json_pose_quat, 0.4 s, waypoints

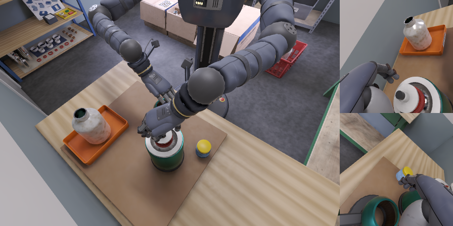R 526 -60 157, 0 0 -100, 28 96 0, 96, tips 15 -20 118, 21 114 120, 4 114 121, -13 115 117, -28 111 98. L 704 12 248, 1 0 -100, -45 89 -1, 74, tips 15 -2 124, 24 -91 125, 7 -91 125, -10 -41 64, -22 -40 58. Base. Camera 901 138 701, -49 -23 -84, -35 94 -6
{"right": {"position": [0.526, -0.060, 0.157], "rotation": [0.002, 0.142, 0.990, 0.002], "gripper": 0.096, "thumb": [0.015, -0.020, 0.118], "index": [0.021, 0.114, 0.120], "middle": [0.004, 0.114, 0.121], "ring": [-0.013, 0.115, 0.117], "little": [-0.028, 0.111, 0.098]}, "left": {"position": [0.704, 0.012, 0.248], "rotation": [0.002, -0.234, 0.972, -0.003], "gripper": 0.074, "thumb": [0.015, -0.002, 0.124], "index": [0.024, -0.091, 0.125], "middle": [0.007, -0.091, 0.125], "ring": [-0.010, -0.041, 0.064], "little": [-0.022, -0.040, 0.058]}, "base": [0.000, 0.000, 0.000]}

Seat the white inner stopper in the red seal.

{"right": {"position": [0.526, -0.059, 0.157], "thumb": [0.015, -0.020, 0.119], "little": [-0.028, 0.112, 0.096]}, "left": {"position": [0.703, 0.011, 0.245], "gripper": 0.056, "thumb": [0.015, -0.013, 0.124], "index": [0.024, -0.080, 0.125], "middle": [0.007, -0.081, 0.125], "ring": [-0.010, -0.041, 0.065], "little": [-0.021, -0.039, 0.060]}, "base": [0.000, 0.000, -0.001]}
